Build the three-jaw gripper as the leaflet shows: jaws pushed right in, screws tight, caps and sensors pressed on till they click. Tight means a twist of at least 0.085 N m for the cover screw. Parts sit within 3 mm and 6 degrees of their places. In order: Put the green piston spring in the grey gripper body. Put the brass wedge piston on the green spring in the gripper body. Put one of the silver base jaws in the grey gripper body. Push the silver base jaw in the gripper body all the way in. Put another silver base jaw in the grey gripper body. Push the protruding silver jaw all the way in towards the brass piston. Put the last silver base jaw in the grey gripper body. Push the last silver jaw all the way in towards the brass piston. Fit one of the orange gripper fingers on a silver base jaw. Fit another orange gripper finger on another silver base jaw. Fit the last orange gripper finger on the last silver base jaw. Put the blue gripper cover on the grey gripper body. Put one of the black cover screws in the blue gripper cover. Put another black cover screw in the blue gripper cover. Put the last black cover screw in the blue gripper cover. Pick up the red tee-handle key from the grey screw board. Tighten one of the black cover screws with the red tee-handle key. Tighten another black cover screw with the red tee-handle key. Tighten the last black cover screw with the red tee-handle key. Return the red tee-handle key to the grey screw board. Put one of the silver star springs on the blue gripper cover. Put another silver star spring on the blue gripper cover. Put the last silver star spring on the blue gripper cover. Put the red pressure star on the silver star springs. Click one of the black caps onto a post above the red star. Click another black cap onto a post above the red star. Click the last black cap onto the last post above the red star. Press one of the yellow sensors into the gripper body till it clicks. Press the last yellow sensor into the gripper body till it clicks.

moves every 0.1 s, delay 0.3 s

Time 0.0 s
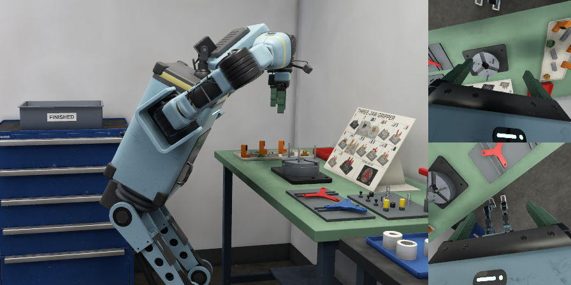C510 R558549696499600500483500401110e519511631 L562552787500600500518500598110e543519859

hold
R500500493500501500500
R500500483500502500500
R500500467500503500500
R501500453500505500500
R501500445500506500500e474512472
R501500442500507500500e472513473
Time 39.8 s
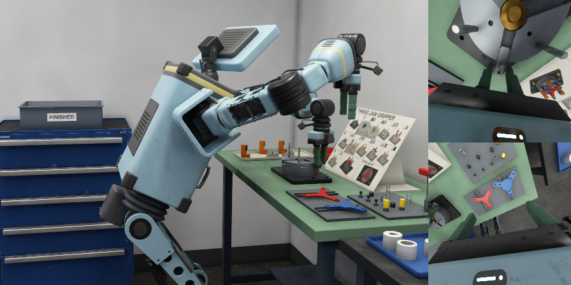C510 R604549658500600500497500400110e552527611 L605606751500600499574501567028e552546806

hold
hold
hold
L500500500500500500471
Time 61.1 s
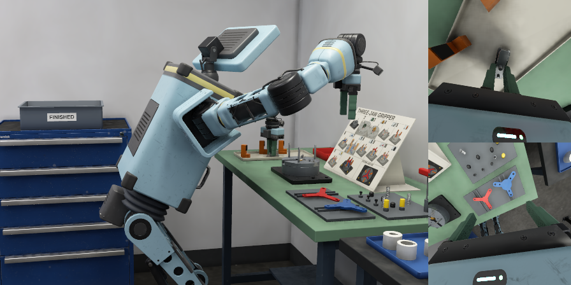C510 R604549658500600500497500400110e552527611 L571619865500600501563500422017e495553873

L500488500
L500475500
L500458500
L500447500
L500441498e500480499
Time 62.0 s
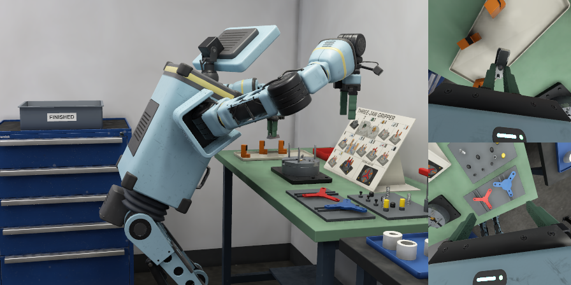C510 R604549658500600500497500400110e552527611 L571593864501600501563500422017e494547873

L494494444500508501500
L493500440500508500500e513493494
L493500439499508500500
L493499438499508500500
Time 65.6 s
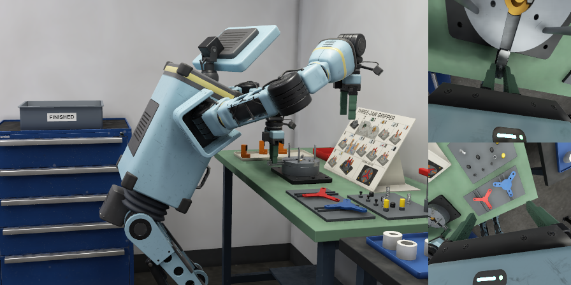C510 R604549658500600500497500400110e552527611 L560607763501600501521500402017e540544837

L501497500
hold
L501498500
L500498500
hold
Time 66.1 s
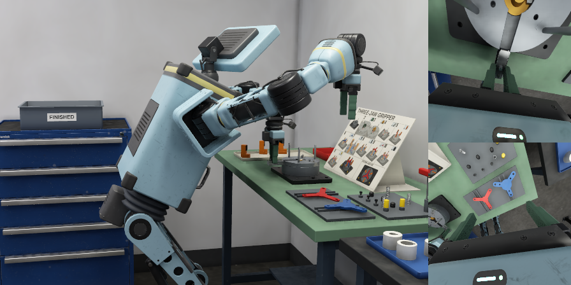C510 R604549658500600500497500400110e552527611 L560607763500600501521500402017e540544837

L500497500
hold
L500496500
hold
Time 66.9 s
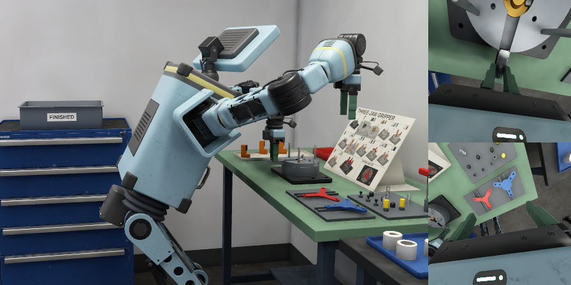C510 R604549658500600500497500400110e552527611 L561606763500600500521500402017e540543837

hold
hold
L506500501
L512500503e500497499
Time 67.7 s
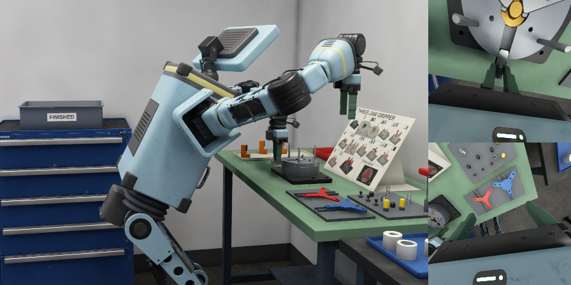C510 R604549658500600500497500400110e552527611 L565606764501600501521500402017e540543836

hold
hold
L500500500500500500512
hold
hold
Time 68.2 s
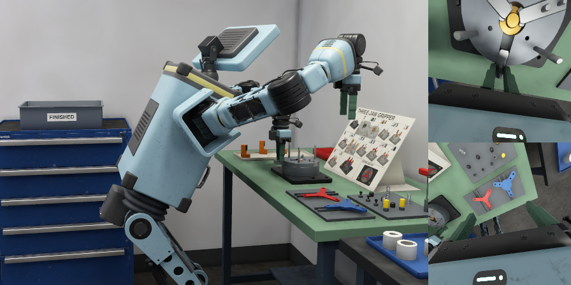C510 R604549658500600500497500400110e552527611 L567606764501600501521500402017e540543836

hold
L494500498
L484500496
L478500495
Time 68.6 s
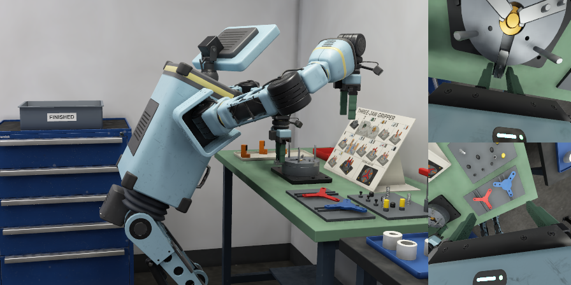C510 R604549658500600500497500400110e552527611 L567606764501600501521500402029e540543836

L480501496
L487501497
L494500498
hold
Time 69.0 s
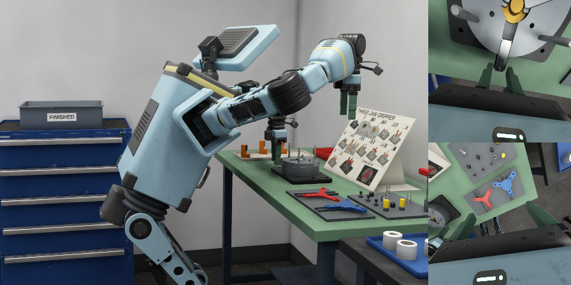C510 R604549658500600500497500400110e552527611 L560606763501600501521500402029e540543837

L500500500
L500500500500500500470
hold
hold
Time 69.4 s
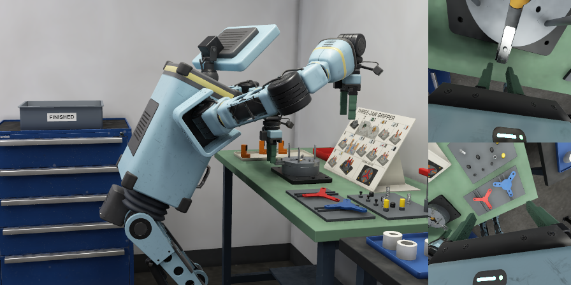C510 R604549658500600500497500400110e552527611 L558606762501600501521500402029e540543837

hold
L501500501
L508500502
L515500503
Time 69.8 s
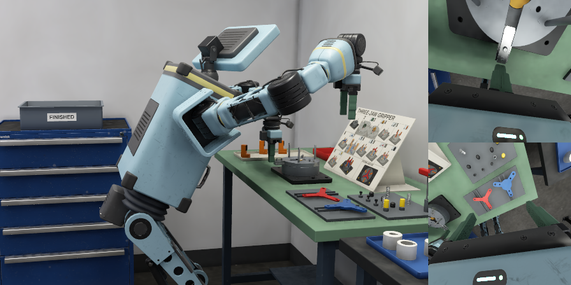C510 R604549658500600500497500400110e552527611 L558606762501600501521500402000e540543837

L518500504
L518500504
L515500503e501498498
L511500502500500500500e500497500
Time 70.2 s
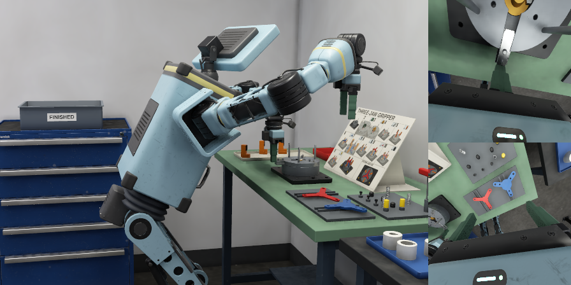C510 R604549658500600500497500400110e552527611 L561606763501600501521500402000e540544837

L506500502
L502500501
hold
hold
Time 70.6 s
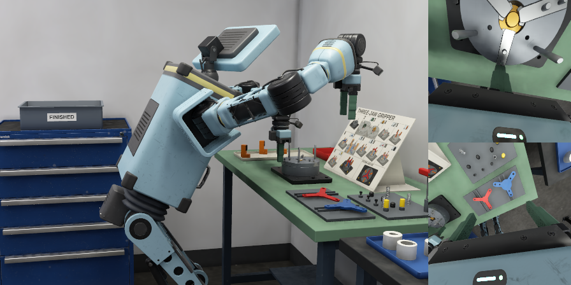C510 R604549658500600500497500400110e552527611 L568606764501600500521500402000e541543836

L500488500
L500475500
L500461502500499500500
L499454506500496500500e493476504
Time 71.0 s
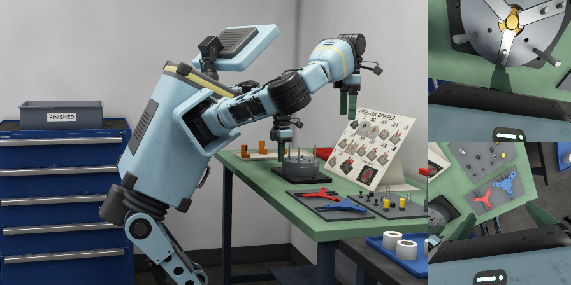C510 R604549658500600500497500400110e552527611 L568606764501600501521500402000e541543836

L499460518500488500500e486477512
L498472532500480500534e480485522
L497486546499471500500e472494533
L496495556499464500500e466498537
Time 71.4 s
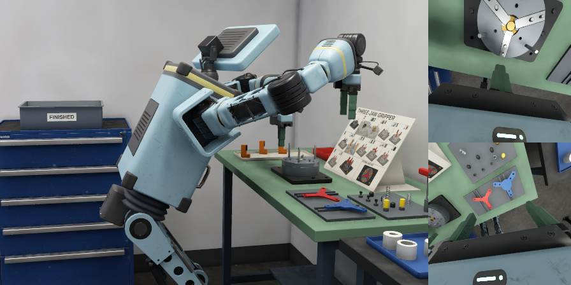C510 R604549658500600500497500400110e552527611 L568589766501600500526500403000e538536837

L495500560500461501500
L496500561500460501500
L496500561500460500500
L496500561500460500500e460505527
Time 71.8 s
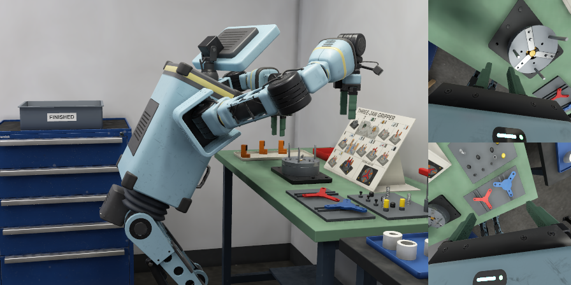C510 R604549658500600500497500400110e552527611 L567583787501600500567499426034e527532850

L496500561501460500500e462503522
L496500561501460500500
L496500561500461500500
L496501561500461500500
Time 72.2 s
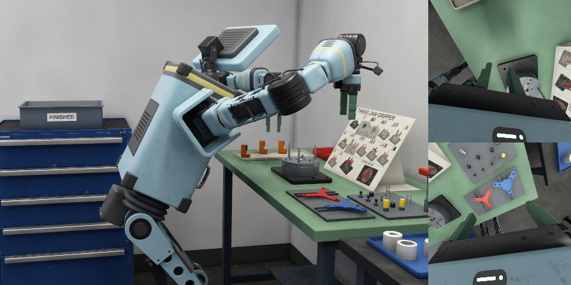C510 R604549658500600500497500400110e552527611 L565583817501600500599499485034e506535866

L496500561500460500500
L496500561501460500500e477504507
L496500561501461500500e481501505
L496500560500461499500
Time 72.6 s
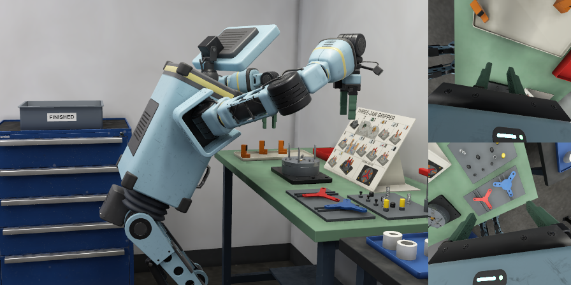C510 R604549658500600500497500400110e552527611 L564583840501600500593499536034e495538871

L496501558500462499500
L496503554501465500500
L497509544501471500500
L498519533500478500500
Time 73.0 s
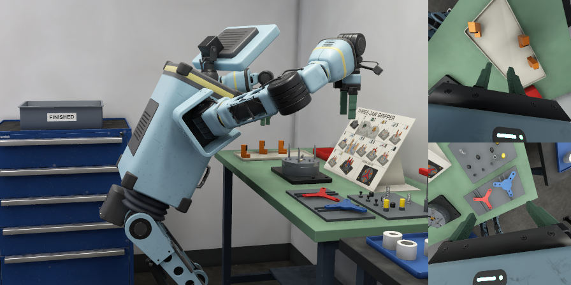C510 R604549658500600500497500400110e552527611 L562583867501600500556500583034e486540874

L500529519500488500500
L501533508501495500500
L500527502e498505502
L500517500e498502501
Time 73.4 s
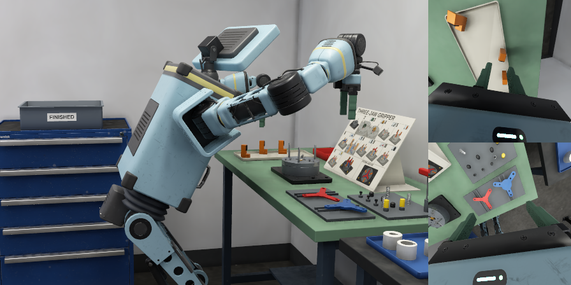C510 R604549658500600500497500400110e552527611 L561591885500600500519500598034e485544875

L500509499e499500501
hold
L501501500
hold
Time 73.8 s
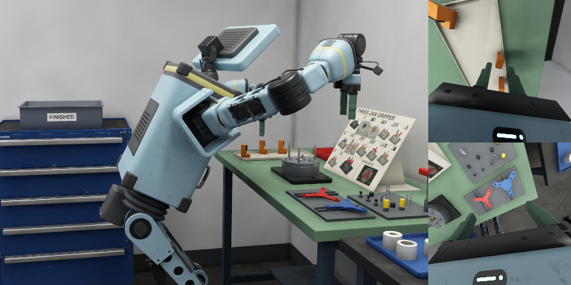C510 R604549658500600500497500400110e552527611 L561600885500600501517499598034e484546875

L500500500
hold
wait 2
L500506501500496500500
L500513501499492500500
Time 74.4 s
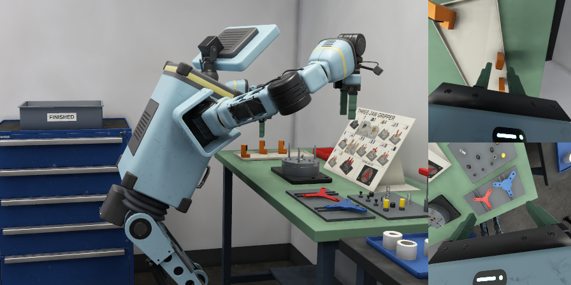C510 R604549658500600500497500400110e552527611 L561600885500600501518499598034e484546875

L500519501499493501500
L500521500
L500518500500499500500
L500514500
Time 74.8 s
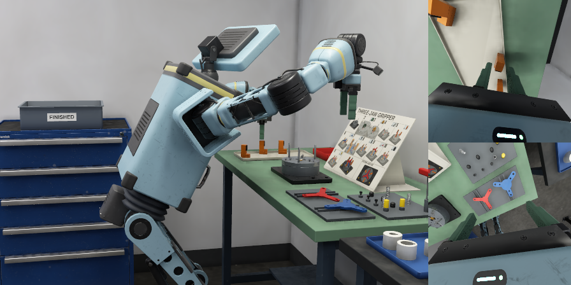C510 R604549658500600500497500400110e552527611 L561604886500600500510500599034e484546875

L500508500
hold
hold
L500500500500500500475
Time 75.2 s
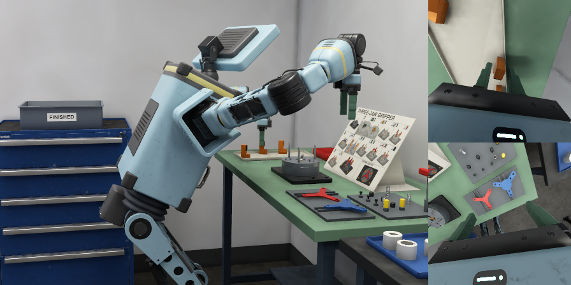C510 R604549658500600500497500400110e552527611 L561611886500600500509500600034e485549875

hold
hold
hold
hold
hold
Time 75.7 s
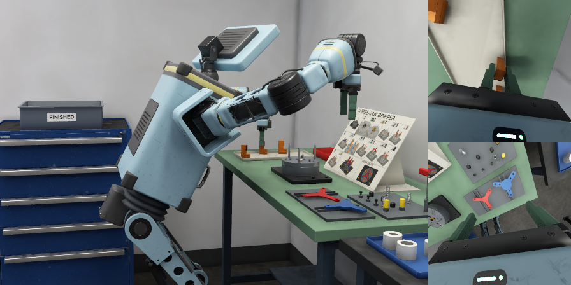C510 R604549658500600500497500400110e552527611 L561611886500600500509500600017e485549875

L500487500
L500472500
L500454500
Re500500500 L500443499e502483498
L501439497500501500500e505481497
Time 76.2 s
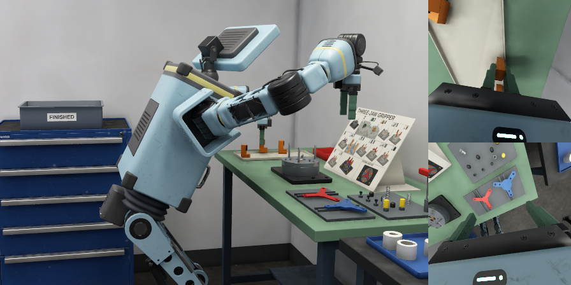C510 R604549658500600500497500400110e552527611 L561606886500600500509500600017e485548875

L502442492500504500500e508481496
L507457478500511501500e510484495
L512472463500519501500e513486494
L517487449500525500500
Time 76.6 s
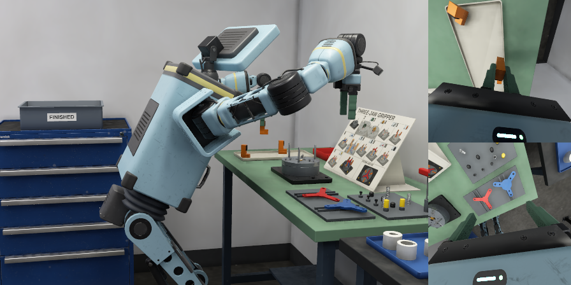C510 R604549658500600500497500400110e552527611 L562581884500600500511500599017e486540874

L519496442500529500500
L520499439500531500500
L520501438500532500500
L520500438499532500500e531491486
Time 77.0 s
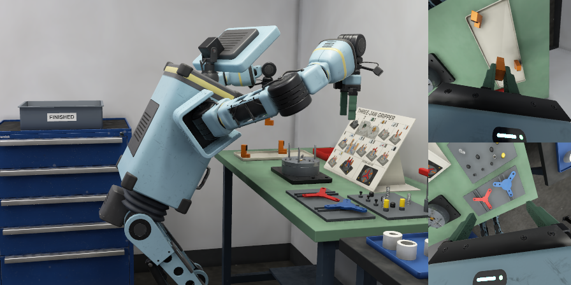C510 R604549658500600500497500400110e552528612 L567573867500600500540500592017e491536872

L520500438499531500500e532489483
L520499438499531500500e534491480
L520501439500531500500e536494477
L520499438500531499500e537493473
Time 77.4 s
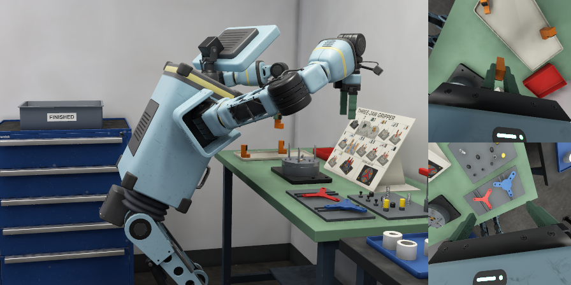C510 R604548658500600500497500400110e552527611 L577573837500600500581500558017e506532865

L520499438499531499500e537495470
L519500439499530500500e536497467
L519501440500530500500e536499463
L517506447500527500500e531501465
